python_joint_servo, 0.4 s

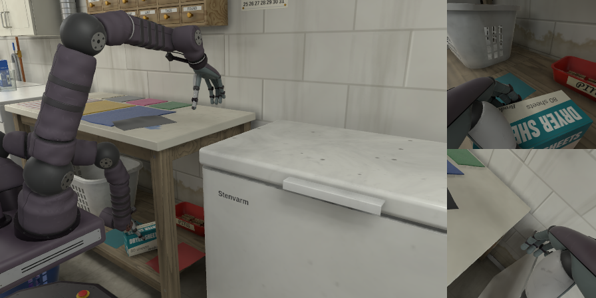R joints -24 10 -12 93 -22 45 7, 620 -231 960, 0 0 -100, 99 17 0, 114, tips 15 -25 137, 21 109 141, 4 109 141, -13 110 136, -28 111 118. L joints -28 107 -36 84 48 -36 66, 604 194 288, 52 -25 -82, -44 -90 -1, 69, tips 16 2 140, 21 -82 140, 4 -82 141, -13 -81 136, -28 -81 121. Torso joints 290. Camera -314 -1067 1181, 74 60 -30, 62 -78 -2
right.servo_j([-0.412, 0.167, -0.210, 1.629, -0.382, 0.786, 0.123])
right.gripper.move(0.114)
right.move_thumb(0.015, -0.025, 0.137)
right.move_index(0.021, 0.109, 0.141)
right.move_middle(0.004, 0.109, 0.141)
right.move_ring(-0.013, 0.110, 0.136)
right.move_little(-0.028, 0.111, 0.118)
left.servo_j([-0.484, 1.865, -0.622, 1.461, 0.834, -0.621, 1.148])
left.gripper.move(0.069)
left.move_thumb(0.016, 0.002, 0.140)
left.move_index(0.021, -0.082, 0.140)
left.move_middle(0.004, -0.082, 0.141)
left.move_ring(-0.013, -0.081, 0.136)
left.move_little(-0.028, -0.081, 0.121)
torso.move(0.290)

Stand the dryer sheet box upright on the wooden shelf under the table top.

right.servo_j([-0.412, 0.168, -0.210, 1.630, -0.382, 0.784, 0.123])
right.move_thumb(0.015, -0.024, 0.137)
left.servo_j([-0.460, 1.866, -0.609, 1.438, 0.838, -0.628, 1.119])
left.gripper.move(0.055)
left.move_thumb(0.016, 0.001, 0.140)
left.move_index(0.021, -0.082, 0.141)
